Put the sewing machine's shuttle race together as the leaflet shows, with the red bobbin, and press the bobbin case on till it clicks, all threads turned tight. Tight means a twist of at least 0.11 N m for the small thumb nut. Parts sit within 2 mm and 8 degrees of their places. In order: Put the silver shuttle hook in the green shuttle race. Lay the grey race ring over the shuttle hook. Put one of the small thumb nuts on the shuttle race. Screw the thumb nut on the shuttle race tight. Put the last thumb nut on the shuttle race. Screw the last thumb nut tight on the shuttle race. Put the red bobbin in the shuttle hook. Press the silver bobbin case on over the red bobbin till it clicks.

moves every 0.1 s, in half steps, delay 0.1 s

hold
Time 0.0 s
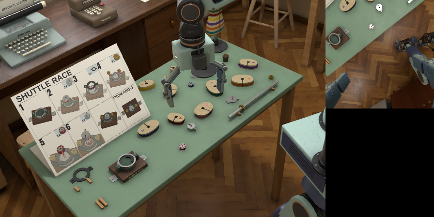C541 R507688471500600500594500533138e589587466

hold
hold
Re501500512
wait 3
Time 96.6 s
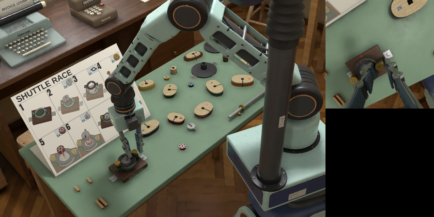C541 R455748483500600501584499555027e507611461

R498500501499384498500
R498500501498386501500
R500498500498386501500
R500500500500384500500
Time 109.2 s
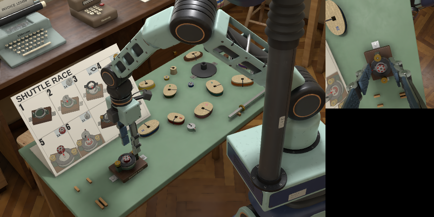C541 R455738482500600500566500425046e509610445

R594496569499504498500e528472534
R597500572
R598502574502504499500
R597504572502504499500
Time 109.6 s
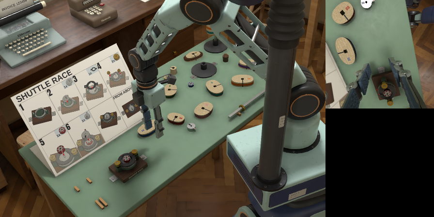C541 R474737498500600499565500424046e516603454

R594508569499504498500
R589514564499504498500
R573526554501504498500
R558536542502504499500
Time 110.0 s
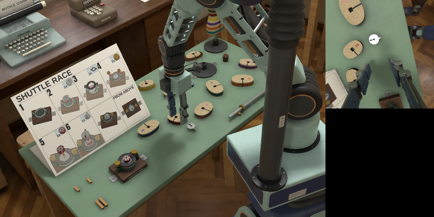C541 R494739513499600499562500422046e521600465

R537542529
R521542517
R508534506
R502522501
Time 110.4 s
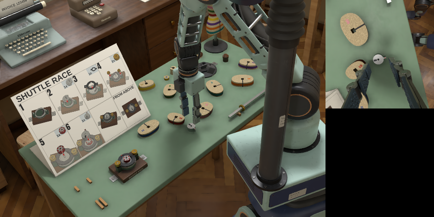C541 R503747520499600500561500421046e519604474

hold
R500502500
hold
hold
R500510500499502498500
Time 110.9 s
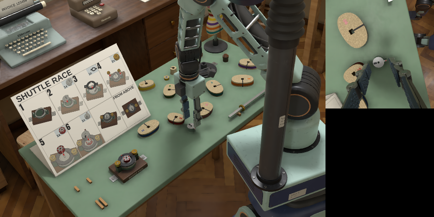C541 R503750520500600500561500421046e518605476

R500522500
R498530499
R500532500
R500524500
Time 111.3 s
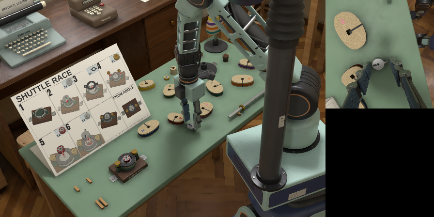C541 R503754520501600500560499420046e516608478

R500514500
R500506500
hold
hold
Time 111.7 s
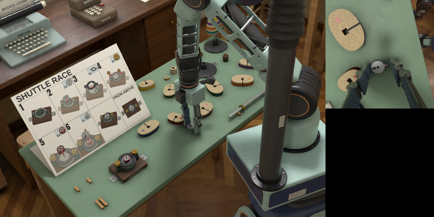C541 R503758520501600500560499420046e514610481

R498500501501500502481
hold
hold
hold
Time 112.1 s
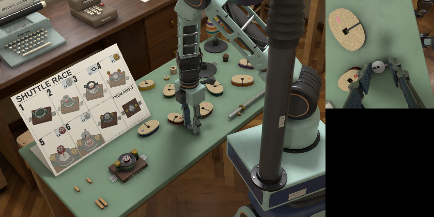C541 R503758520500600500560500420037e515610481

hold
hold
hold
hold
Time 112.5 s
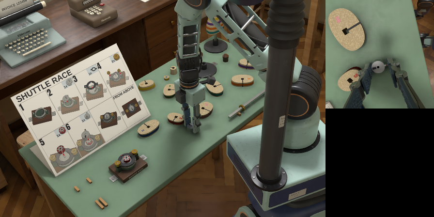C541 R503758520500600500560500420036e515610481

R500490500
R499478498
R499464496500494500500
R495456495499484498500
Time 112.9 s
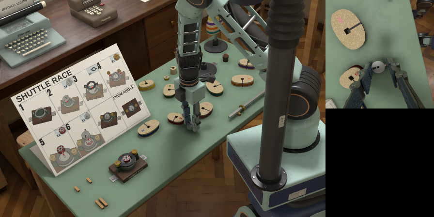C541 R503756520500600500560500420036e516608480

R485452490499468498500
R477454484500450500500
R469456478500432500500e523476471
R461460474500420500500
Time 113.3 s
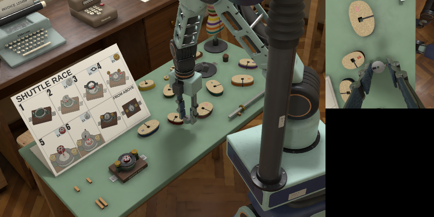C541 R500745517500600500581500441036e521602473

R453466467500412500500
R453472466499412498500
R448478465500412500500
R445482461498410501500
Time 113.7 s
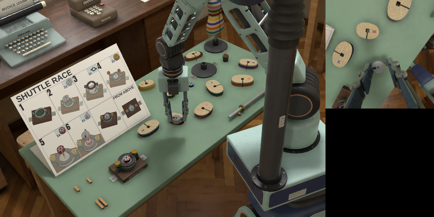C541 R490737510500600500600500503036e525599469

R443486460498410501500
R442488458500410500500
R442490458500410500500
R440492457498410501500
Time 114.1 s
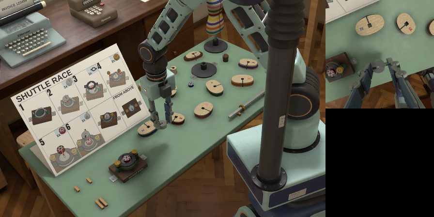C541 R479735502500600500581500559036e525598468

R438494457498410501500
R440496457499412502500e483512499
R439498455501410502500e481514497
R439498455501412502500
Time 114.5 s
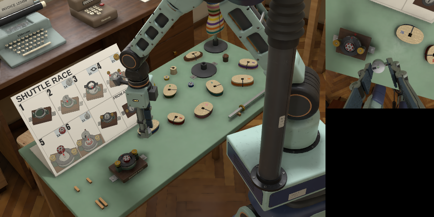C541 R465733491500600500518500598036e522600468

R443500460500418500500
R446502463498422501500
R456510469498434501500
R463514473501446502500
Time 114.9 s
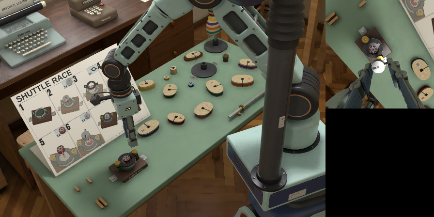C541 R453733482500600500458501591036e517604470

R471522479501460502500
R482528486501472502500
R490530493500484500500
R497526497
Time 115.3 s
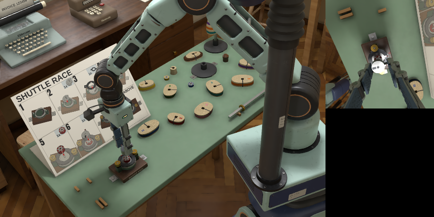C541 R448738478500600500436500577036e512609471

R500520500
R501514502
R500508500
hold
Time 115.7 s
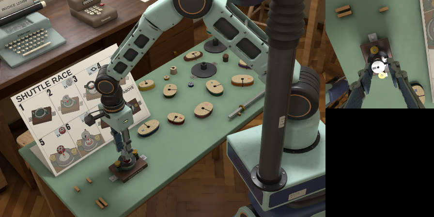C541 R447742478500600500434500575036e510611472

R500500500
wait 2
R500504500
R500508500
R500510500
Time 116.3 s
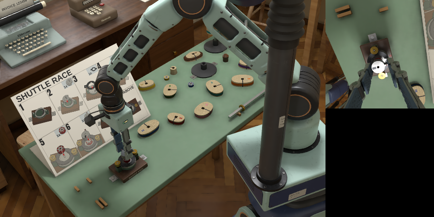C541 R447743478500600500434500575036e510612472

R500510500
R500508500
R500506500
hold
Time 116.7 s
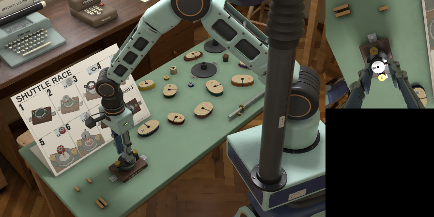C541 R447745478500600500434500575036e509613472

hold
hold
R500504500
R500506500
R500508500
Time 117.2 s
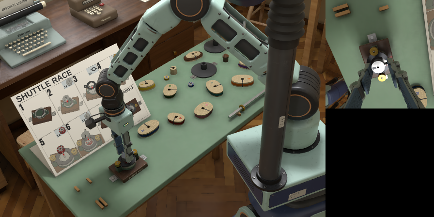C541 R447746478500600500434500575036e508613472

R500508500
R500508500
R500506500
hold
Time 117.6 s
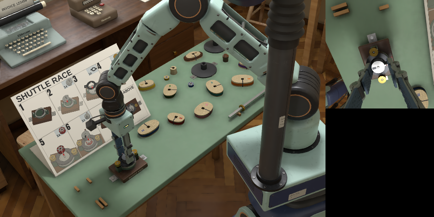C541 R447747478500600500434500575036e507614473

hold
R500506500
R500512500
R500516500
R500520500
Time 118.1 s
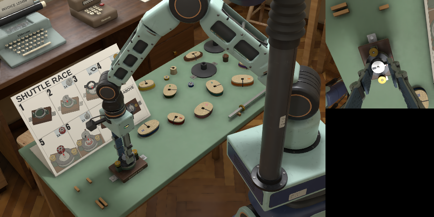C541 R447747478500600500434500575036e507614473

R500524500
R500524500
hold
hold
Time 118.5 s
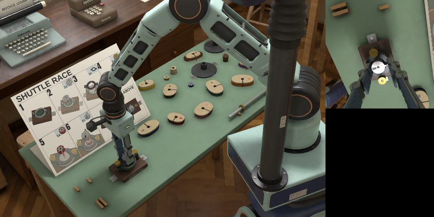C541 R447748478500600500434500575037e507614473

hold
R501516502
R501510502
R500506500
R500500500
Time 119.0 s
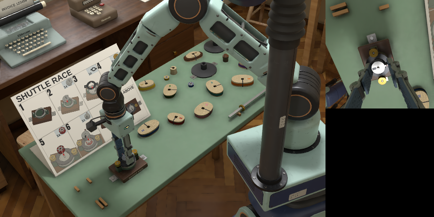C541 R447748478500600500434500575036e507614473

R500496500
hold
R501496502
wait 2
R500496500500500500510
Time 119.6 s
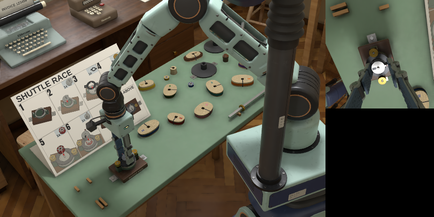C541 R447748478500600500434500575036e507614473

hold
hold
hold
hold
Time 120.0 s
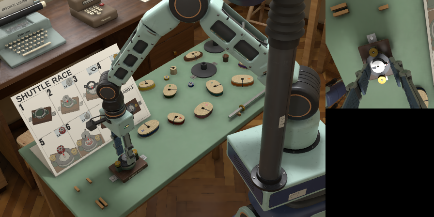C541 R447747478500600500434500575047e507614473

hold
R500490500
R502476499
R503454497
R507436494500500500533
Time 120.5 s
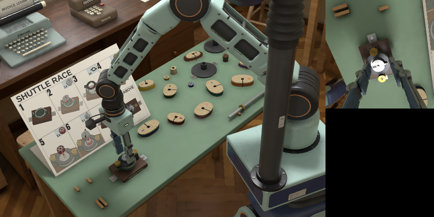C541 R447745478500600500434500575047e509613472

R509422489
R513418486
R511428487
R508444492
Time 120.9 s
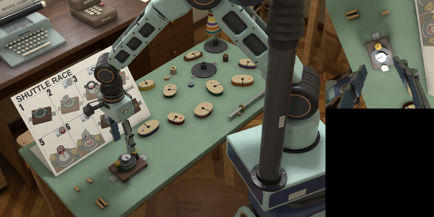C541 R449732477500600500434500575065e517604470

R505462495
R503478495e509492489
R501492498e502496493
Re499500498
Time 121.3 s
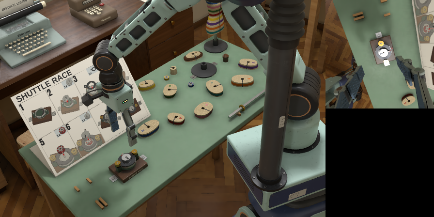C541 R451720475500600500434500575080e522600468

hold
R500500500
hold
hold
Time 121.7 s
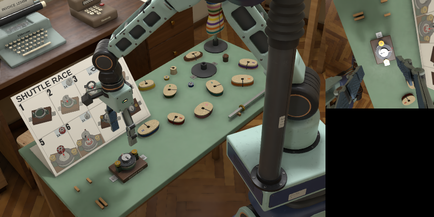C541 R450720475500600500434500575080e522600467

hold
hold
hold
hold
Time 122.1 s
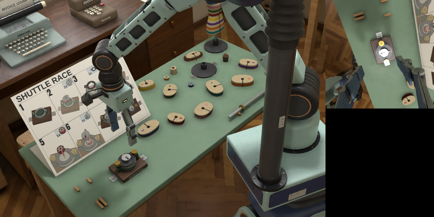C541 R450720475500600500434500575080e522600467

hold
hold
hold
hold
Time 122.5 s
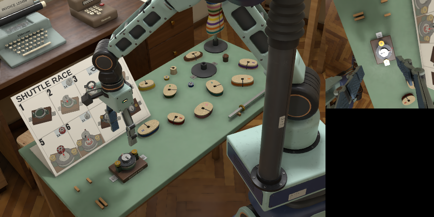C541 R450720475500600500434500575080e522600467

done
